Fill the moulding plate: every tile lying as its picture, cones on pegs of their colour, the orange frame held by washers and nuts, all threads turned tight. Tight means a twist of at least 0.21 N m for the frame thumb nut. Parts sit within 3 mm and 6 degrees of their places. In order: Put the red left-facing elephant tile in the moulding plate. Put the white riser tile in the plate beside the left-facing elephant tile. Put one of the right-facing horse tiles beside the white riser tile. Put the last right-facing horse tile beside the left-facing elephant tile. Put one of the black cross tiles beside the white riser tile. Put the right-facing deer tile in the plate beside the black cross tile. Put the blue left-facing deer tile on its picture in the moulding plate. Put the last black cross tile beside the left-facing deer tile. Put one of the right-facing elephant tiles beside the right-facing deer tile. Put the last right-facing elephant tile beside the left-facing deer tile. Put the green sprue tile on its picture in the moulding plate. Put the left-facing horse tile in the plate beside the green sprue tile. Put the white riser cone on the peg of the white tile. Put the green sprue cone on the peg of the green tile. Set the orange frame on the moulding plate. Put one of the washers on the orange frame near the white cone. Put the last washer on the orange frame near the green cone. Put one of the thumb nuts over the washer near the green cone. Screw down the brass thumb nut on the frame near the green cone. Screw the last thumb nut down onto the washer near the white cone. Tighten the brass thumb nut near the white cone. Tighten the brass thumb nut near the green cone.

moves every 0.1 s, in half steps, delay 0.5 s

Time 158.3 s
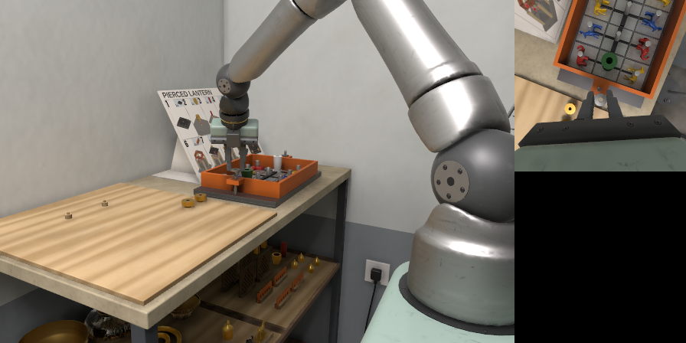C514 R488563503502594534600500495022e540461427

R501500520
R498506513
R499514504
R500524500
R500528500
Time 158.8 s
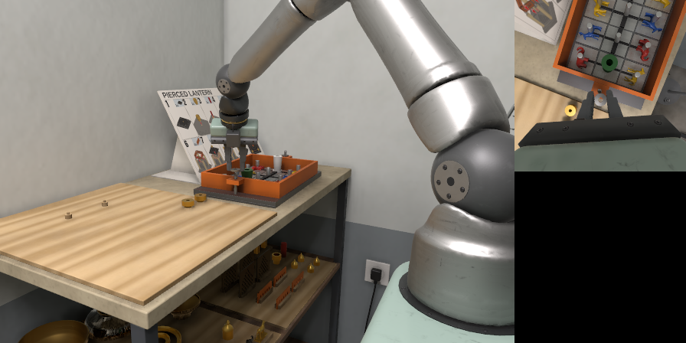C514 R488563506502594534600500495022e540463428

R500522500
R500512500
R500506500
hold
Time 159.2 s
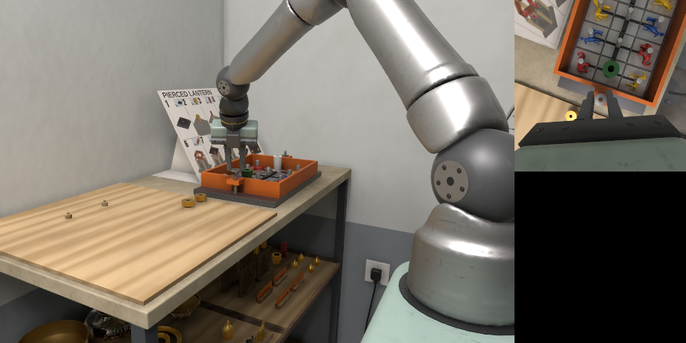C514 R488565508502594534600500495022e539465430

hold
R500504500500500500514
hold
hold
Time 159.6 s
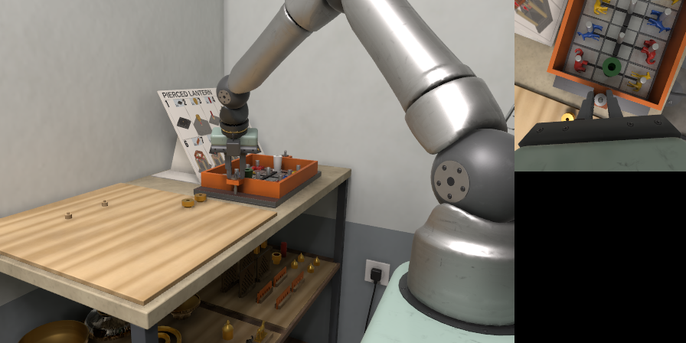C514 R488569508502594534600500495022e538466431

hold
R503500500500500500512
R503490500
R494470498504500501500
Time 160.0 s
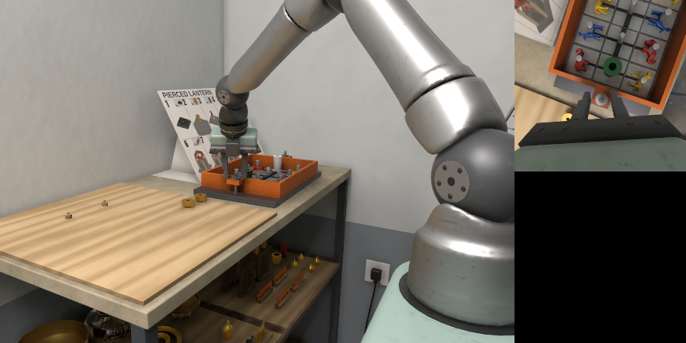C514 R487569508502594535600500495036e538466431

R480452491513502499500
R461456479527504497500
R437474468543506494500e432480430
R425488461552508495500e411496422
R426498462551506497500
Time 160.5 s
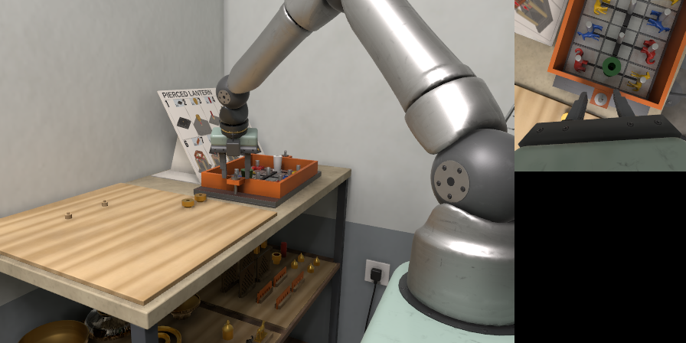C514 R488567508502594535600500495048e538464429

R440510467542504496500
R464526482527504497500
R487536494
R500528500
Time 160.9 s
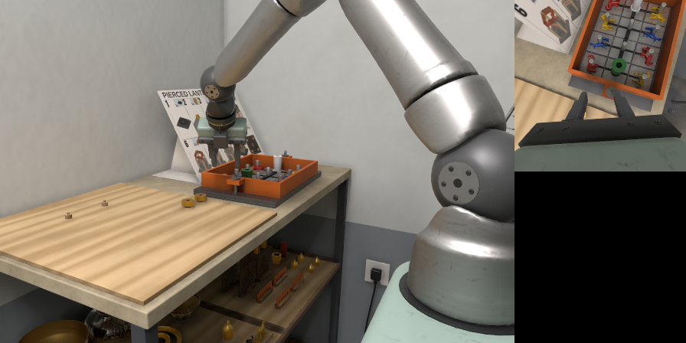C514 R477560502506582557600499491048e525460415

R500516500
R498508499
hold
hold
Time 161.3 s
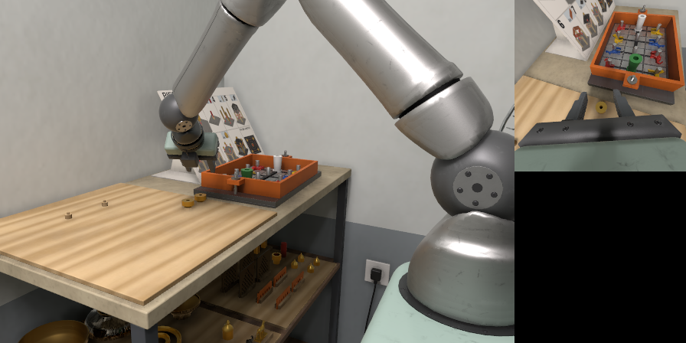C514 R466563497509564576599500488048e511466407

hold
hold
R502506501
R502514501
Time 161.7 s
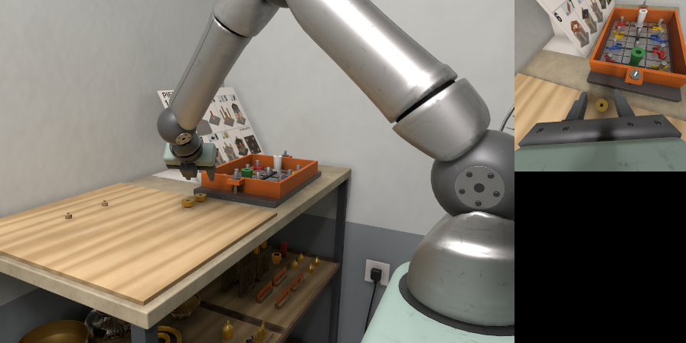C514 R466567497509564576599500488048e510467407

R500526500
R500538500
R500544500
R500540500
R501530498
R500518500
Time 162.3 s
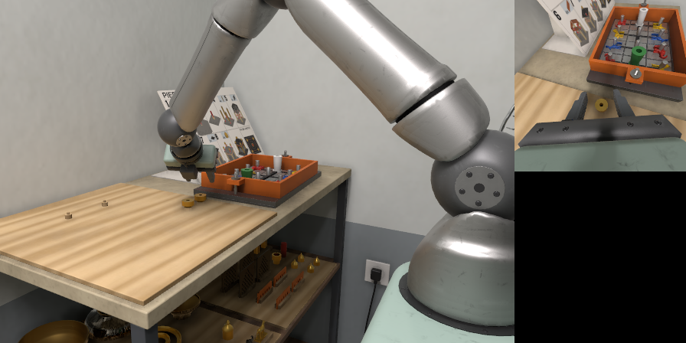C514 R466569497509565576599500488048e508469408

R500508500
hold
R500500500500500500460
R500500500500500500460
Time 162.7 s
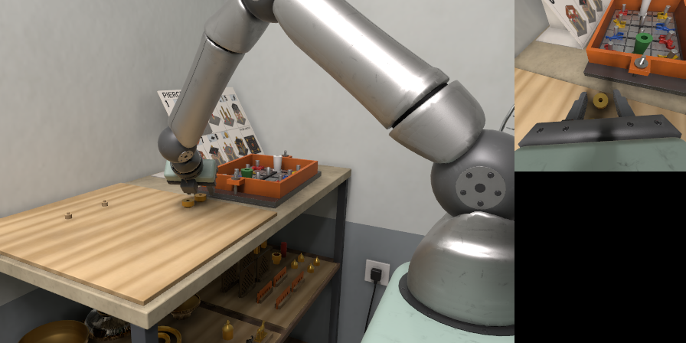C514 R466578497509565576599500488048e504473409

R500500500500500500460
R500500500500500500490
R500498500500500500490
R503490500500500500490
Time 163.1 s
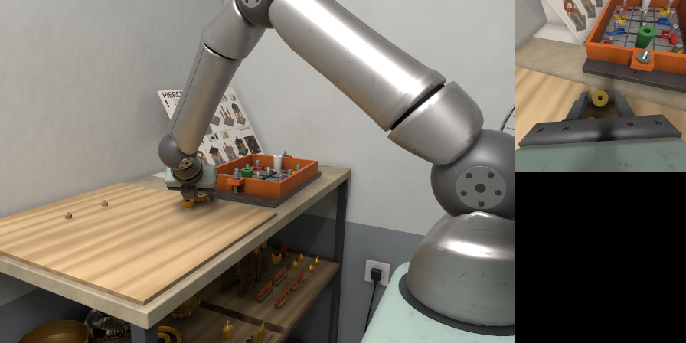C514 R466579497509565576599500488048e504474409

R507478500
R522466503
R543456506
R563442508
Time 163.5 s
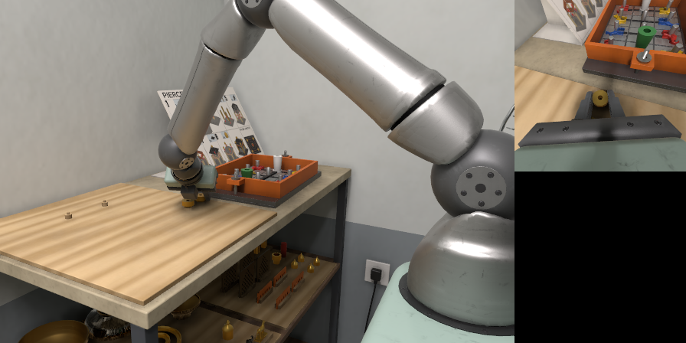C514 R466579497509565576599500488027e504474409

R574434510
R567440509
R554454507
R529478504
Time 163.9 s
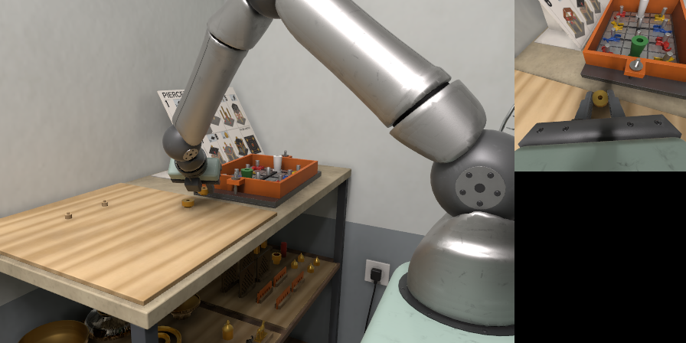C514 R471572497509565576599500488027e509468408

R510500503
R502510501
R500512500
R498508499
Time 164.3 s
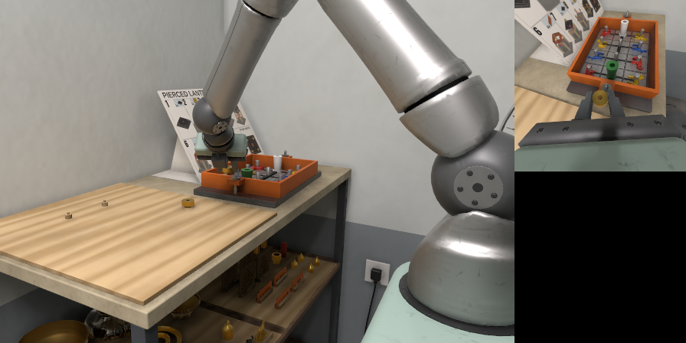C514 R486559499509565576599500488027e521457404

hold
hold
hold
hold
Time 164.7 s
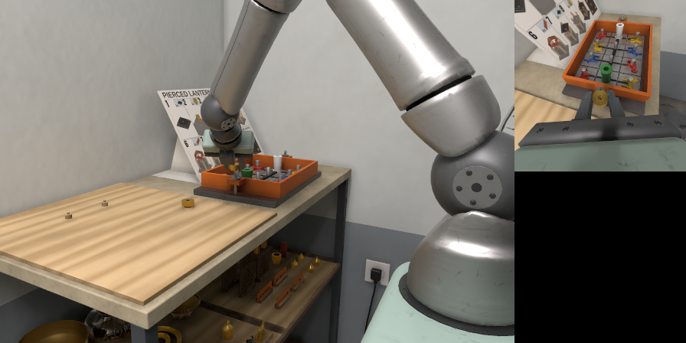C514 R487560499509565576599500488027e520458405

R501500506
R502500514
R501500526
R501500533
R502500531
R503500524
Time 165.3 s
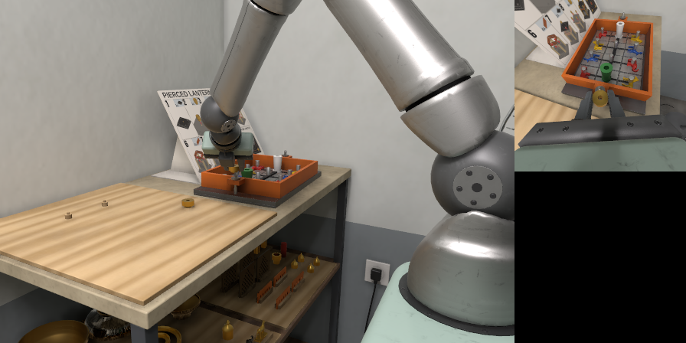C514 R487561500509565576599500488027e520458405

R502504511
R499510504502500501500
R500518500
R500524500
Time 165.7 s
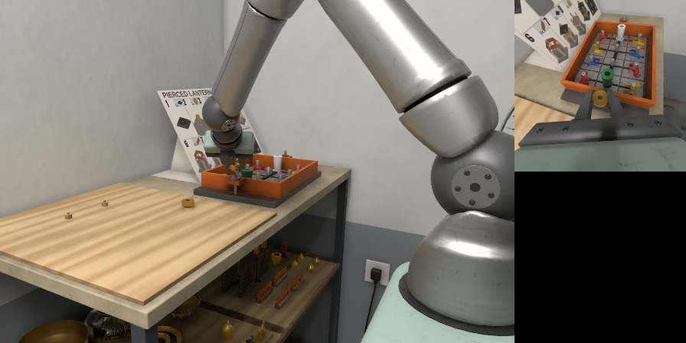C514 R487561506509565576599500488027e520460408

R500520500
R500512500
R500508500
hold
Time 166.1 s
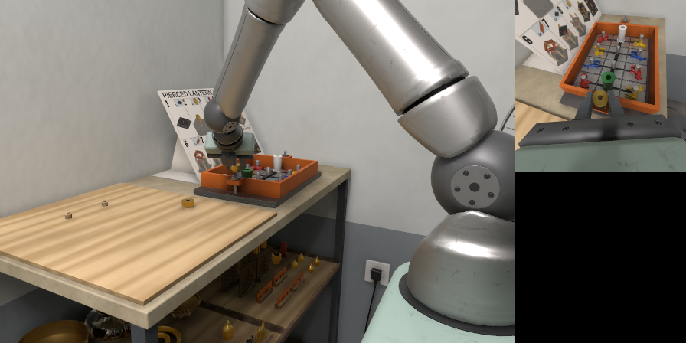C514 R488563508509564576599500488027e518462410

hold
R500508500500500500510
R500508500500500500507
hold
hold
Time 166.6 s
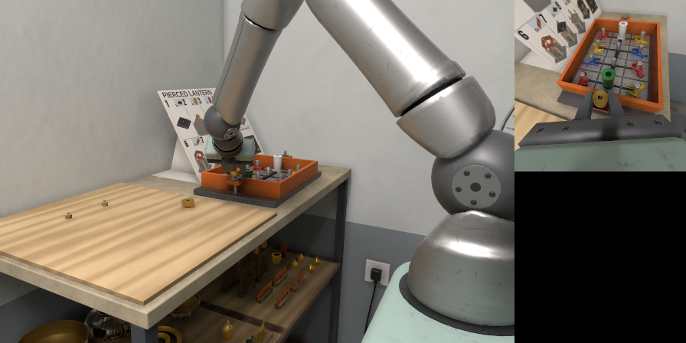C514 R488565508509564576599500488027e517463410

R495502494
R487506484
R493506478
R514504480
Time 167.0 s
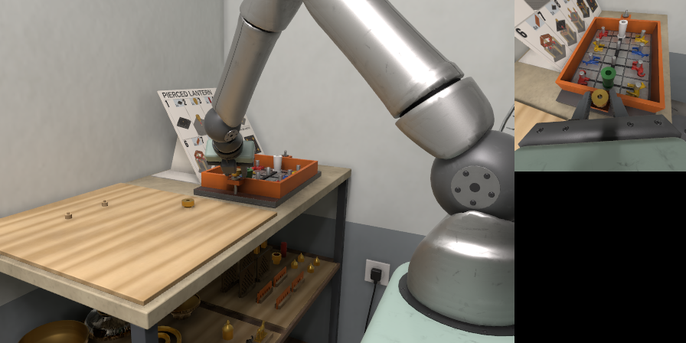C514 R488566508509564576599500488034e516463410

R524500507
R520498551
R509500563
R489500539
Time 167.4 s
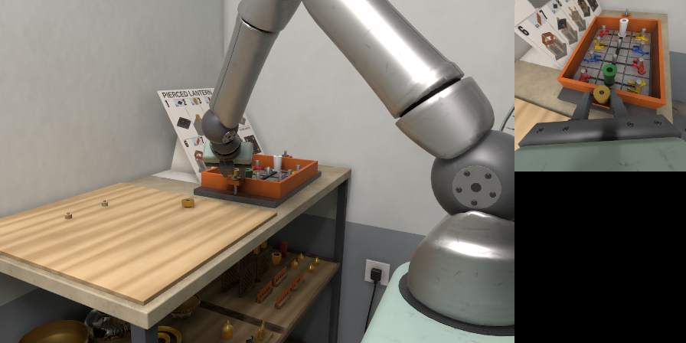C514 R487567505509564576599500488034e516463409

R477500494
R478500448
R491500437
R512498462
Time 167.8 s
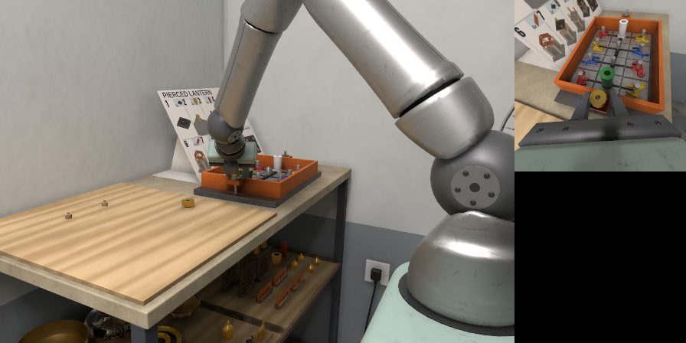C514 R489567511509564576599500489034e516465412

R524500507
R522500552
R509500563
R489500539
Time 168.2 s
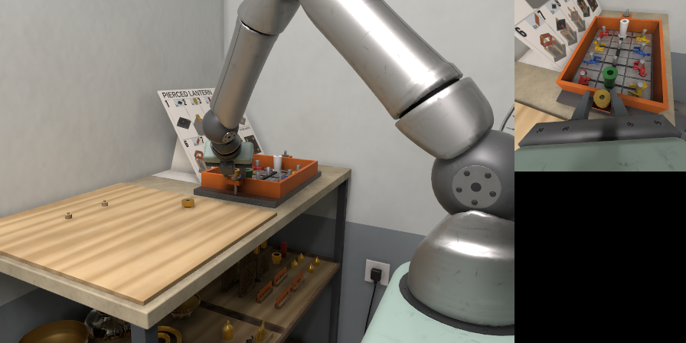C514 R487567505509564576599500488034e515463409

R477500494
R478500448e498486479
R491500437
R511500461
